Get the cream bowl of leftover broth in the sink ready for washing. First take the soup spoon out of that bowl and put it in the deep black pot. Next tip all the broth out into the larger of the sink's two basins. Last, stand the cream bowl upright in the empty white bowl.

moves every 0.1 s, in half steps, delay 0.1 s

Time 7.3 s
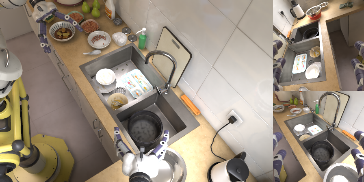C559 R528775353508546589600494494202t529383735i529616735m471616735r471384735e476839239 L414787508559547435419536453202t529617735i529383734m471383734r471617734e270813588

hold
R500496500 L500496500e496490497
R500484500e498484498 L500486500e491476496
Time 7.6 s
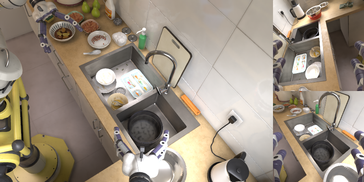C559 R528775353508546589600494494202t529383735i529616735m471616735r471384735e476839239 L414787508559547435419536453202t529617735i529383734m471383734r471617734e270813588

R498470500e497468495 L498472500e489458496
R498456500e497456495 L498458500e489448496
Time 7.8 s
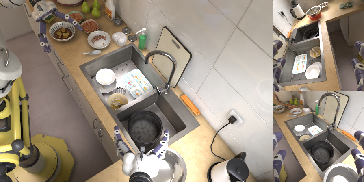C559 R528773353508545589600494494202t529383735i529616735m471616735r471384735e476837239 L414785508559547434419536453202t529617735i529383734m471383734r471617734e269811588

R498452498e498452500 L498452500e496448497
R502454500e498452500 L502452500e494446497
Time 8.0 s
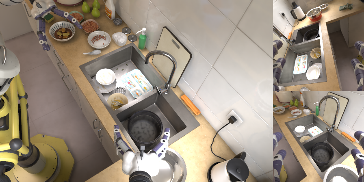C559 R528767353508546589600494494202t529383735i529616735m471616735r471384735e476830239 L414778508559547434419536453202t529617735i529383734m471383734r471617734e268803587

R500460500e496456497 L500458500e493450496
R500460500e496458497 L500460500e491452496
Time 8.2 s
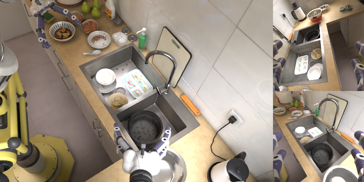C559 R528763353508546589600494494202t529383735i529616735m471616735r471384735e476827239 L414775508559547435419536453202t529617735i529383734m471383734r471617734e268800587

R500460500e496460497 L500460500e491452496
R500460500e498460500 L500460500e493452496
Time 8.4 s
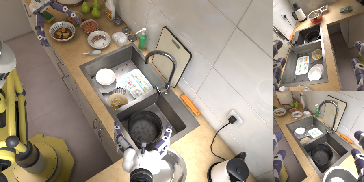C559 R528758353508546589600494494202t529383735i529616735m471616735r471384735e475820238 L414769508559547435419536453202t529617735i529383734m471383734r471617734e267792587

R502460500e498458500 L500458500e494454497
R502460500e496458497 L500460500e493454496
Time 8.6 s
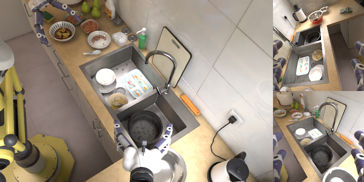C559 R528755353508546589600494494202t529383735i529616735m471616735r471384735e475818238 L414766508559547435419536453202t529617735i529383734m471383734r471617734e267790587

R500456500e496456497 L500458502e493448496
R500452500e498452498 L500454500e493444496
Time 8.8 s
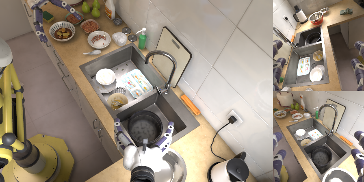C559 R528750353508546589600494494202t529383735i529616735m471616735r471384735e475814238 L414762508559547435419536453202t529617735i529383734m471383734r471617734e266785586

R500458500e498456498 L500456500e494448497
R500464500e496462497 L502462500e491452496
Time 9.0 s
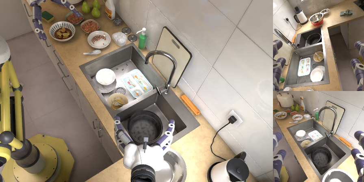C559 R528745353508546589600494494202t529383735i529616735m471616735r471384735e475808238 L414756508559547435419536453202t529617735i529383734m471383734r471617734e266779586

R500474500e495470495 L502472500e483450493
R500486500e495482495 L500486500e485466491
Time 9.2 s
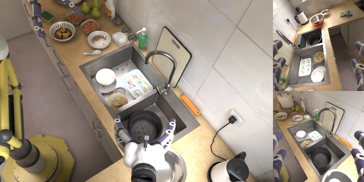C559 R528741353508546589600494494202t529383735i529616735m471616735r471384735e475804238 L414753508559547435419536453202t529617735i529383734m471383734r471617734e265774586

hold
hold
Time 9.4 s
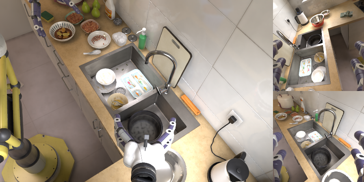C559 R528741353508546588600494494202t529383735i529616735m471616735r471384735e474802237 L414752508559547435419536453202t529617735i529383734m471383734r471617734e264769585

R500498500
hold
